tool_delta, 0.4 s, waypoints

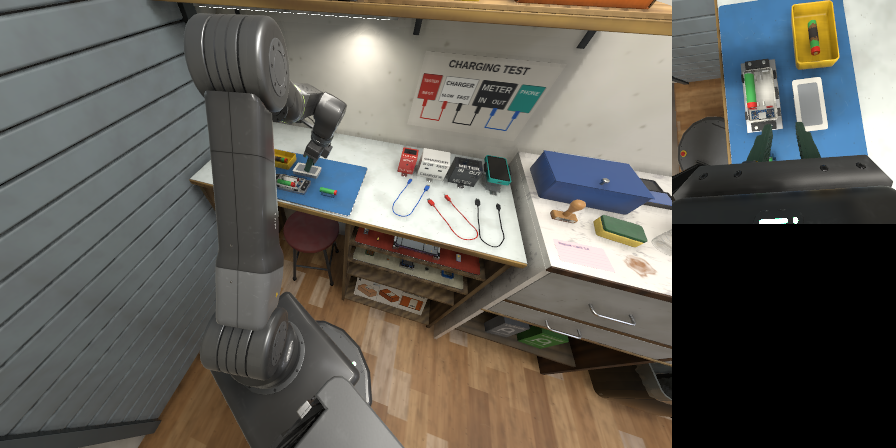R -95 511 668, -36 92 14, 35 0 94, 33. Base. Camera 602, 0 79 61, 100 0 0

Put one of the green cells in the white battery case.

R405460473500499502500
